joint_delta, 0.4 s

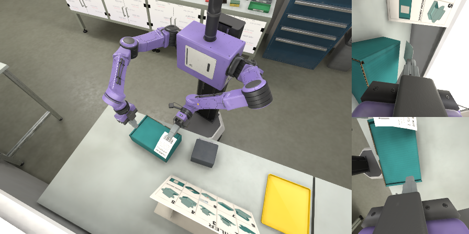R joints 103 18 81 60 -34 -101 -25, 613 -55 169, -3 25 -97, 99 11 0, 0. L joints 125 27 41 131 -11 96 12, 541 121 150, 96 4 -26, 26 1 97, 0. Torso joints 697. Base. Camera 804 389 958, -39 -34 -86, -62 78 -2

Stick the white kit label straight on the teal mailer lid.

R499500500499500500499501 L482394564470557590483503
